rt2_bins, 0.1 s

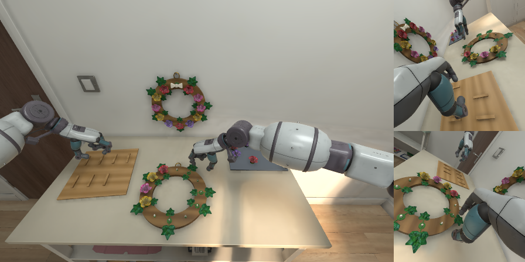R 686 -20 88, 4 10 -99, 35 93 11, 32, tips 21 22 153, 21 94 155, 9 54 93. L 693 439 142, 0 0 -100, -35 94 0, 31, tips 24 -23 135, 24 -93 136, 8 -55 93. Base. Head 0 38. Camera 195 0 669, 79 0 -62, 0 -100 0

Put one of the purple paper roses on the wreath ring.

0 141 109 128 129 128 128 187 128 128 128 128 128 128 128 128 128 128 128 128 128 128 128 190 128 128 128 128 128 128 128 128 128 128 128 128 128 128
